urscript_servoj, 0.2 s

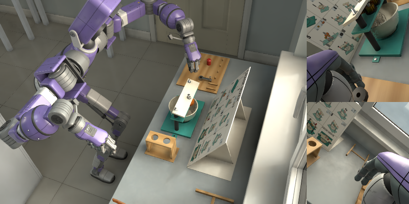R joints 148 99 -79 115 93 -86 12, 405 -429 253, 0 -1 -100, 100 8 0, 68, tips 15 5 125, 24 88 126, 6 88 125, -10 40 66. L joints 113 72 -79 107 94 -54 -12, 527 254 84, 0 0 -100, -71 71 -1, 21, tips 15 -27 124, 23 -63 125, 6 -64 125, -10 -41 57. Torso joints 307. Base. Camera 930 -969 1287, -31 59 -75, 92 38 -8
servoj([2.5764, 1.7267, -1.3825, 2.0115, 1.6296, -1.5043, 0.2143]) # right
rq_move(75) # right
set_thumb([0.015, 0.005, 0.125]) # right
set_index([0.024, 0.088, 0.126]) # right
set_middle([0.006, 0.088, 0.125]) # right
set_ring([-0.010, 0.040, 0.066]) # right
servoj([1.9745, 1.2519, -1.3865, 1.8656, 1.6455, -0.9497, -0.2171]) # left
rq_move(199) # left
set_thumb([0.015, -0.027, 0.124]) # left
set_index([0.023, -0.063, 0.125]) # left
set_middle([0.006, -0.064, 0.125]) # left
set_ring([-0.010, -0.041, 0.057]) # left
set_torso([0.307])
set_base([0.000, 0.000, 0.0000])

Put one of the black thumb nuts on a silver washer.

servoj([2.5784, 1.7249, -1.3800, 2.0090, 1.6309, -1.5076, 0.2139]) # right
rq_move(76) # right
set_ring([-0.010, 0.040, 0.065]) # right
servoj([2.1086, 1.2188, -1.3763, 1.8875, 1.6502, -1.0685, -0.0910]) # left
rq_move(239) # left
set_thumb([0.015, -0.044, 0.119]) # left
set_index([0.022, -0.055, 0.123]) # left
set_middle([0.006, -0.057, 0.122]) # left
set_ring([-0.010, -0.043, 0.056]) # left
set_torso([0.306])
